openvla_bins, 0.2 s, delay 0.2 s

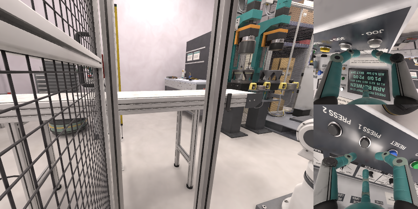R -975 -483 2015, 14 96 26, -15 -24 96, 52, tips 0 -34 146, 30 17 146, -29 17 146. L -1121 -564 2424, 75 65 11, -28 15 95, 91, tips 0 25 146, 21 -12 147, -96 -56 128. Base. Camera 1014, 1 -97 -24

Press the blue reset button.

127 137 136 128 126 126 93 128 128 128 128 128 128 128 128 128 128 128 128 128 128 128 163 128 128 128 128 128 128 128 128 128 128 128 128
